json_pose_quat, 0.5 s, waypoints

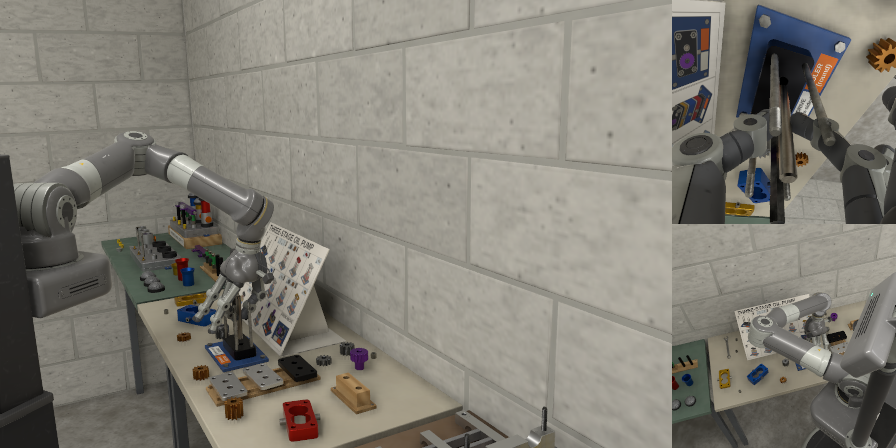R 431 -207 119, 2 23 -97, -94 33 6, 6, tips 0 -15 175, 30 95 176, 0 14 177, -30 103 173. Base. Camera -707 -1123 645, 86 47 -21, 48 -88 -3
{"arm": {"position": [0.431, -0.207, 0.119], "rotation": [0.074, -0.573, 0.812, 0.089], "gripper": 0.006, "thumb": [0.000, -0.015, 0.175], "index": [0.030, 0.095, 0.176], "middle": [0.000, 0.014, 0.177], "ring": [-0.030, 0.103, 0.173]}, "base": [0.000, 0.000, 0.000]}

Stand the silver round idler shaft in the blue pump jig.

{"arm": {"position": [0.431, -0.208, 0.107], "gripper": 0.000, "thumb": [0.000, 0.005, 0.166], "middle": [0.000, -0.020, 0.159], "ring": [-0.030, 0.108, 0.170]}}
